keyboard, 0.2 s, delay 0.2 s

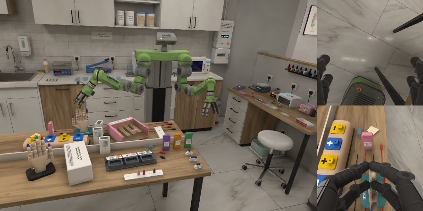R -552 587 1419, -60 78 -19, -29 1 96, 0, tips 19 -8 146, 18 5 146, -18 8 146, -18 -8 146. L 456 695 1577, 8 96 -25, -76 -10 -64, 126, tips 18 74 147, 18 -74 147, -18 -74 147, -18 74 147. Base. Camera 836, 2 38 93, 100 -5 0

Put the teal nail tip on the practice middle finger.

R> f2
